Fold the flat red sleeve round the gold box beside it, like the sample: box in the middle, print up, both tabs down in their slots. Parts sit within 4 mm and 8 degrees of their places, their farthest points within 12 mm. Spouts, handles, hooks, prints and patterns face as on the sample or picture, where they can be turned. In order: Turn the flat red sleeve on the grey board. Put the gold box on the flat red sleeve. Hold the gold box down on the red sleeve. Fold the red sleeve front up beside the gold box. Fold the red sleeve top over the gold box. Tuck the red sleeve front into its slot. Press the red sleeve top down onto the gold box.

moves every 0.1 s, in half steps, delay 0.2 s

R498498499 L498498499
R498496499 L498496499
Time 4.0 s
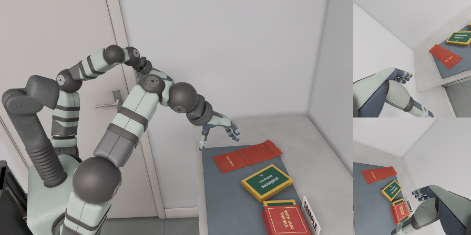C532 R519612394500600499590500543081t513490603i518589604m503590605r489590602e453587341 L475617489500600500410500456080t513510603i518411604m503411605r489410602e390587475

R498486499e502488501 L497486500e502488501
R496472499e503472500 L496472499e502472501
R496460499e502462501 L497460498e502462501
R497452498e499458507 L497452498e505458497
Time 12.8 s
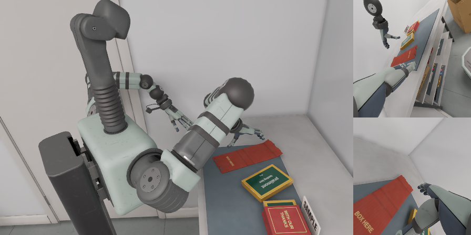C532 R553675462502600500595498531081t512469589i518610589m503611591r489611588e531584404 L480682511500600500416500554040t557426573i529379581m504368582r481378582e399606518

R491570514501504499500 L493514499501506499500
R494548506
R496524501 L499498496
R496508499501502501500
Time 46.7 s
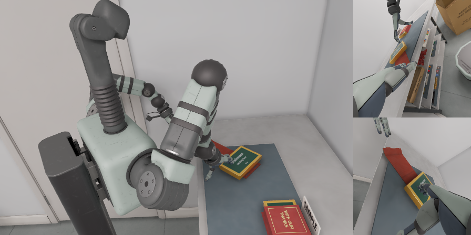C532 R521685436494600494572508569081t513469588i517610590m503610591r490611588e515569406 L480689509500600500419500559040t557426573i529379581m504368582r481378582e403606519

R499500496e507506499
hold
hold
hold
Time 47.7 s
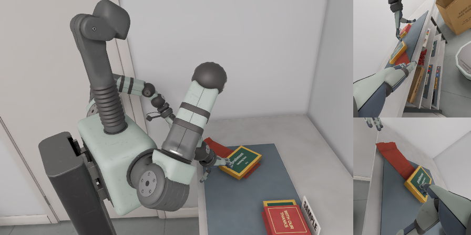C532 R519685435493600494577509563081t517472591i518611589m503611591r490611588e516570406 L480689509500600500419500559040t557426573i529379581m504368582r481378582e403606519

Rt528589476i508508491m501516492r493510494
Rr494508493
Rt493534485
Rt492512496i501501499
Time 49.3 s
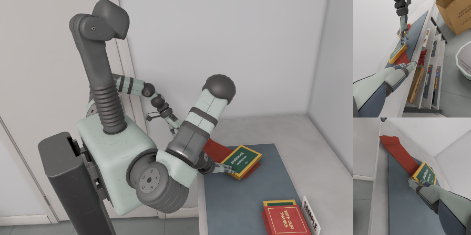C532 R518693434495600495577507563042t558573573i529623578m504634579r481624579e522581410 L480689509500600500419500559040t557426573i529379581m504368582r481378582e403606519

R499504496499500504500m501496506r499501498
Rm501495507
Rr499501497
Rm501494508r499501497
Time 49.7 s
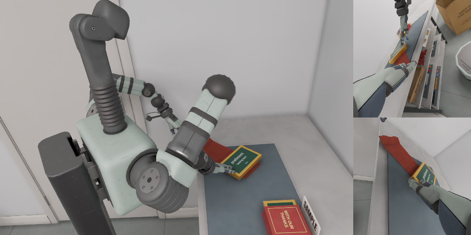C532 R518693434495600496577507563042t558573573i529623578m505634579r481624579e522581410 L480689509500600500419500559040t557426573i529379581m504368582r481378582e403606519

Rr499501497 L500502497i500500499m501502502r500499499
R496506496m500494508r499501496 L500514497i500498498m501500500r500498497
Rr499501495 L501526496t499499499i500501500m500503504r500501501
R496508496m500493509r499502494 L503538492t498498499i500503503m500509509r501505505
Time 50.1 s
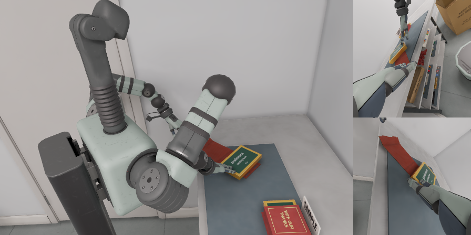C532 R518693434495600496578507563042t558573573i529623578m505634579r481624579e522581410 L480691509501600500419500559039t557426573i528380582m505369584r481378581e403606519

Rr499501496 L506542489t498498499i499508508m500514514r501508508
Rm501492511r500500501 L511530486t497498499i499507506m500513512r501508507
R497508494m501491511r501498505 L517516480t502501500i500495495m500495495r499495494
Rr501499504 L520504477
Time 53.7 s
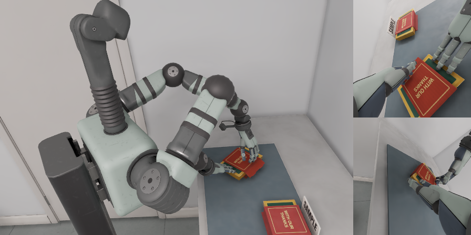C532 R518693434496600497577505563042t558573573i529623578m505633581r481624578e521581411 L550681461475593527435463567008t558427573i525409601m505402606r485409602e488593477

Lm500499499
Rm500487514 L499502501
Rm500486515 Lm500501500
Lm500502501
Lm500503502
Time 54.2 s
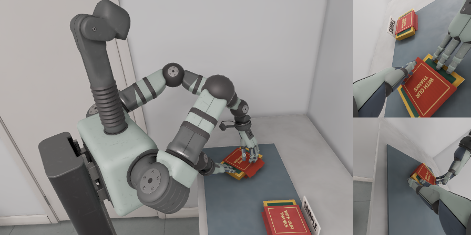C532 R519693434496600497577505563042t558573573i529623578m505633581r481624578e521581411 L550681461475593527436463567009t558426573i524409601m505400606r485409602e488593477

Lm500504502
hold
L500494500m499504501
Rm500485515 L501486499m499504501
Rm500485515 L509494492503506500500
Rm500486515 L520510483501514499500
R503496503 L520514483501512499500
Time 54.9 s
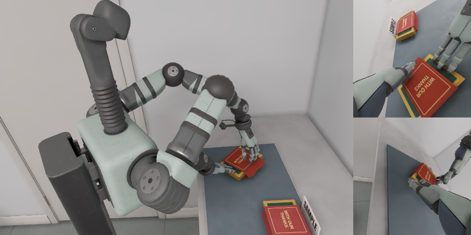C532 R519693434496600497577505563041t558573573i529623578m505631582r481624578e521581411 L551680461475593527436463567007t558426573i524409601m504404607r485409602e488593476

R514476514
R518460518 Lm501496499
R514450517m500494505
R493464535499494501500m500505495 L496498499m501497500
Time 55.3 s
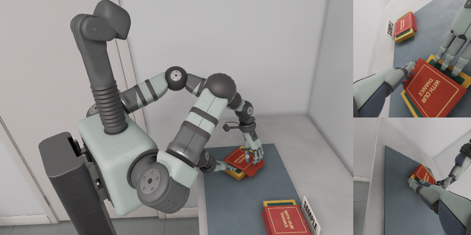C532 R521689436495600496578507563037t558573573i529623578m504622593r481624578e523576406 L554682459477593530440463571006t558426573i524409601m504406607r485409602e490595473

R463492562500488500500m500511488
R446510579500486500500m500511488e477528545 Lm500498500
R445514583501486499500m500508491e497550542
R476530575501490499500e523570531
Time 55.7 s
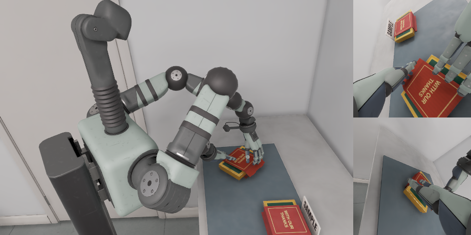C532 R518684446494600495574508567039t558573573i529623578m505626588r481624578e519575409 L554682459477593530440463571007t558426573i524409601m505402607r485409602e490595473

R513552561e535580521 Lm500501500
R532548533e541568504 L509506492500506500500
R533524504e538538487 L518512482501512499500m500502500
R521506490 L517520483503520497500
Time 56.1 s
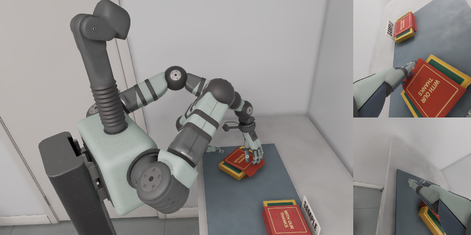C532 R515693461495600494570508571042t558573573i529623578m505632582r481624578e525590413 L554682459478593530440463571008t558426573i524409601m505402607r485409602e490596472

L508526494504526496500
R499498496 L499526504501520496500m500500499
R500500497 L493518510
R503500497 L489512511500502500500
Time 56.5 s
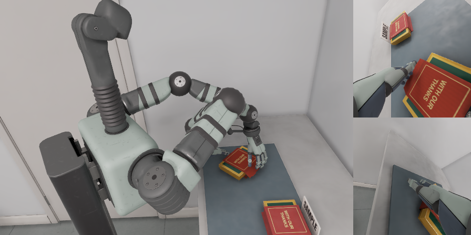C532 R519695460495600495570507571041t558573573i529623578m505632582r481624578e528592412 L558687457485593534452463579007t558426573i524409601m505404607r485409602e493600469

R504500493 L486506511m500499500
R504498493 L486498511
R503498494 L487490510i500504501
R503500494r496499500 L489488508504500499500i500506502
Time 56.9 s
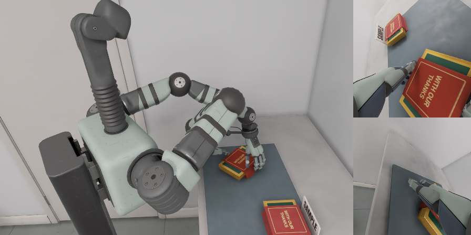C532 R520695460495600495569507572041t558573573i529623578m505632582r484625578e529592411 L557689459486593534453464580009t558426573i524405600m504402606r485409602e492600471

R504500493r495499500 L489488508506502494500i501508502m500502501e493490513
R504498493 L487492507507504490500i501509503m500503502e490488518
R506498494r493500499 L489498506510506487500i501510503e490486516
Rr491500499 L492506506510506487500i501511503m501503501
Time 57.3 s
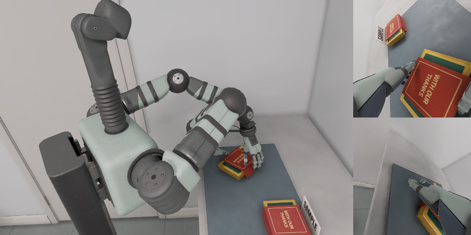C532 R520695459495600495569507572041t558573573i529623578m505632582r487624579e529591410 L555686460490593536453464580011t558426573i524404599m504401606r485409602e490596474

R506500494r490500499 L493514504509504492500i501509503m501499500r499497499
R504500496r489500500 L494512503506504494500i503502501m500490496r498490496
R501500499r489500500 Li503498500m500488495r498489496
R499500501r489499500 L497502503501500501500i503498499
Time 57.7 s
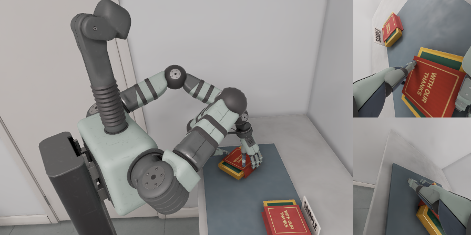C532 R520695459495600495568507573041t558573573i529623578m505632582r486624578e529591410 L555688460499591541452463580009t558426573i524405599m505403607r485407602e489595475

R497498503r488498500 L497502500i503498499r500497498
R496498501r489498500 L497502497
R497500500 L499500496i502500500
R496500501r494500498 L501498496t498499500i501501501
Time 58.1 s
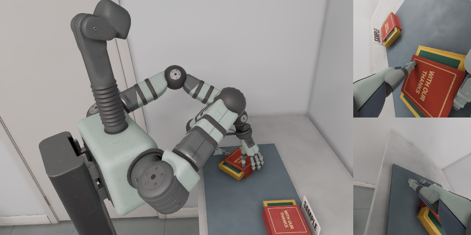C532 R520695460495600495569507572041t558573573i529623578m505632582r479623579e528591411 L555688461500591541453464580017t558426573i526399597m505392602r483398598e489595475

R494500503r495500498 Lt500501500
R494500503 L500498497t500501500i500501501
Rr497501497 Lt501501500
R497498500r499502497 L499496499
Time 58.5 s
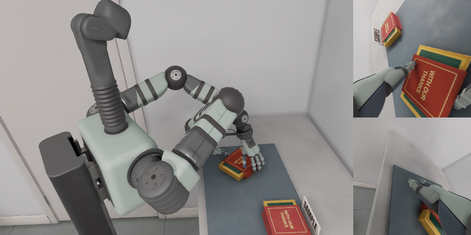C532 R519695461495600495569507572041t558573573i529623578m505632582r474622580e527592412 L556688460499591542453463580018t557426573i527397596m505392602r483398597e489595474

Rr500502496 Li500503501
Rr501502496
Rr502502496 Li499503501
Rr502502496 Li499503502
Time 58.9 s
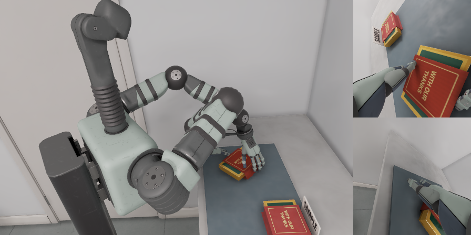C532 R519695461495600495569507572041t558573573i529623578m505632582r474623579e527592412 L556688460499591542453463580019t558426573i527397596m505392602r483398597e489595474

Rr502502496
R497500500r503502495
R496498501r503502497 L497498500
Rr503500500
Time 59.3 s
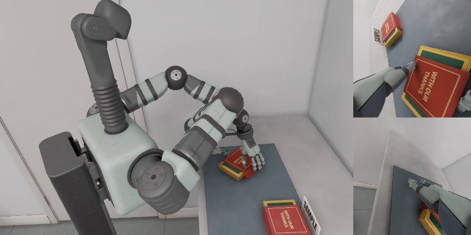C532 R519695461495600495570507571041t558573573i529623578m505632582r478623579e527592412 L556688460499591542453463580019t558426573i526398597m505392602r483398597e489595474

hold
hold
hold
L496502499i500501500
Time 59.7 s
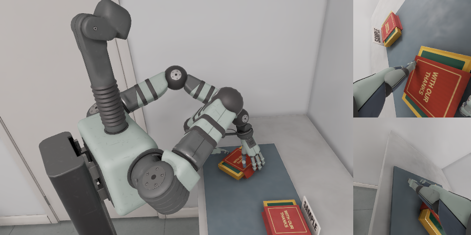C532 R518695461495600495570507571041t558573573i529623578m505632582r481624578e527592412 L556688460499591542453463580018t558426573i526399597m505392602r483398597e489595474

R497500500 L496504499
L499506499
L499506499
L497504500
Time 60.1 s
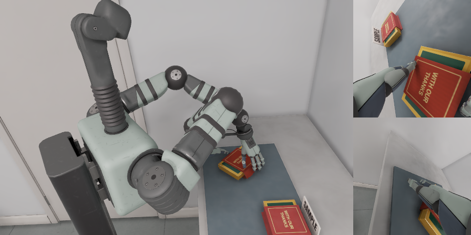C532 R518695462495600495570507571041t558573573i529623578m505632582r481624578e527592412 L556688460500591542453463580018t558426573i525399597m505392602r483398597e489596474

L497502500i501500500
hold
hold
Li500501501m500503501r501504502
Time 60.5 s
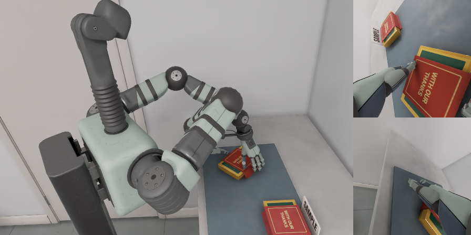C532 R518695462495600495570507571041t558573573i529623578m505632582r481624578e527592412 L556689460500591541453463580018t558426573i526399596m505392602r483398597e490596474

R497498500500502500500 L496498499501502499500m500510504r501511505
L493498499501504499500
R499498499500502500500 L493498499i500502501m500500501r500500501
R503498494 L493498501501502501500t499499500i500507503m500501501r500501500
R506500492 L493496504t497498499i500512505m500508503r501506502
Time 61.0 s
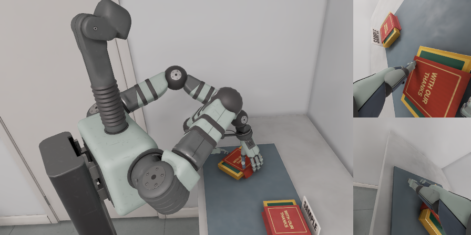C532 R518695462495600495571508570041t558573573i529623578m505632582r481624578e527592413 L555689460501591542454463581014t558426573i525399597m505399605r484407602e489595475

R506500492 L493492504t496497499i499515505m500515504r502513504
R506500492r497500500 L492486506i499514505r501510503
R507498490r496500500 L491488508t496498499i499514504m500516503r502514502
R507498490 L491496508t503503501i500503501m500495498r499494498
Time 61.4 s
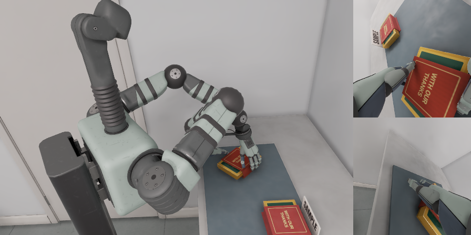C532 R519695461495600495570507571041t558573573i529623578m505632582r486625578e528592412 L554687460501591542455463581004t555424572i524406600m505408608r486415604e488594476

R507500493500504500500 L494508508t504503502i501502500m500491497r499491497
Rr492499500 L496516507t506505502i501503500r499490497
R500500497r491499500 Lt505504502i502500500m500490496r499490497
R497500500r490499500 L497502500i502494497m500488495r499487495
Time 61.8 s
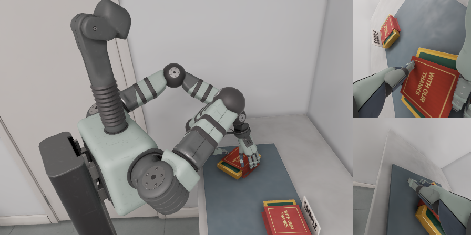C532 R520695460495600495570507571041t558573573i529623578m505632582r488625578e528591411 L553688461500591541454463581007t556424571i524405599m505403607r485410602e488594476

R496500501r489499500 L499502499t503505503i502493497m500490496
R496500501r489499500 Li502494497r499494497
R496498501r491499500 L500500497t501504503i501496498
R496498501 L501500496t500502503
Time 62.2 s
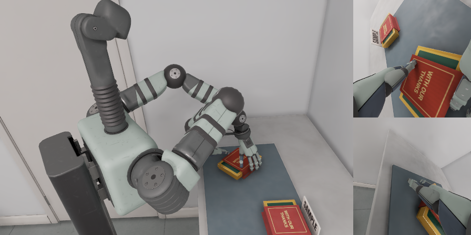C532 R519695461495600495570507571041t558573573i529623578m505632582r480624578e527592412 L554688461500591541455463581020t560427572i527398596m505392602r484398598e488594476

R494498503r495498501 L501500496
R494500503 L501500496t498500501i499502501
R494500503r499499501 L501498496t498500501
R494498503r501500500 L501496496
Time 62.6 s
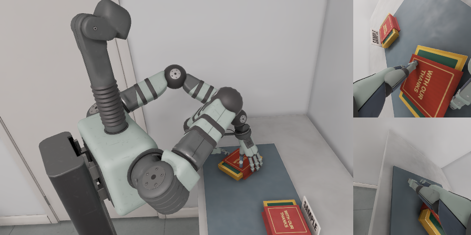C532 R518695462495600495571508570041t558573573i529623578m505632582r474623578e527592413 L554688460500591542455463581023t561430574i527396595m505391602r483398597e489595475

Rr505501500 Lt497498500
Rr506501500 Lt497497499i500501501
Rr505501500 Lt498497498
hold
